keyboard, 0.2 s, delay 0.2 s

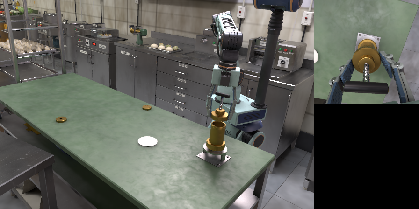R 266 437 977, 0 100 1, 96 1 -26, 67. Base. Camera 644, 2 39 92, 100 -4 0

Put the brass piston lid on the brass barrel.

> x12
